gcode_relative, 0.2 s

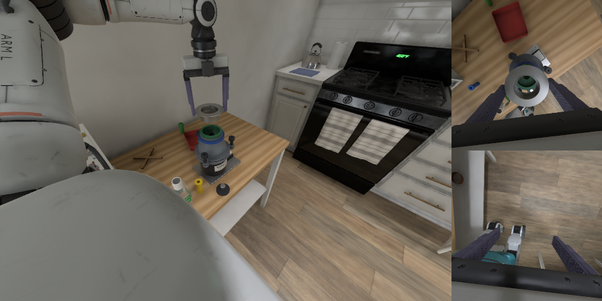R 312 -203 355, 0 0 -100, 0 -100 0, 128. L 444 454 314, 1 0 -100, 87 -50 1, 103. Base. Head 45 42. Camera 130 59 565, 53 52 -67, 71 -71 0

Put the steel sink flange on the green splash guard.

T2 G91 G1 X-0.4 Y-0.8 Z-25.2 A0.0 B0.0 C0.0 S93.3
